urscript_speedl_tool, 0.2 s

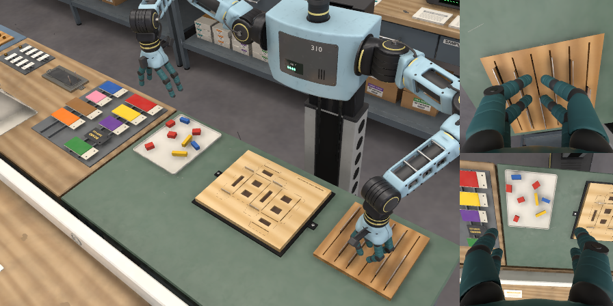R -306 829 1236, 0 100 0, 81 0 -58, 112, tips 19 -66 131, 19 66 131, -19 66 131, -19 -66 131. L 258 1059 727, -1 100 1, -62 -1 78, 12, tips 18 14 131, 19 -14 131, -19 -14 131, -19 14 131. Base. Camera 1124, -7 68 73, 99 10 0

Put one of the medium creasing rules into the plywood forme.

speedl(in_tool([0.000, 0.002, -0.001, 0.00, 0.00, 0.00]), a=5) # right
rq_move(0) # right
set_thumb([0.000, 0.000, 0.000]) # right
set_index([0.000, 0.000, 0.000]) # right
set_middle([0.000, 0.000, 0.000]) # right
set_ring([0.000, 0.000, 0.000]) # right
speedl(in_tool([-0.016, -0.098, 0.013, -0.01, -0.02, -0.52]), a=5) # left
rq_move(227) # left
set_thumb([0.000, 0.000, 0.000]) # left
set_index([0.000, 0.000, 0.000]) # left
set_middle([0.000, 0.000, 0.000]) # left
set_ring([0.000, 0.000, 0.000]) # left
set_base([0.000, 0.000, 0.00])
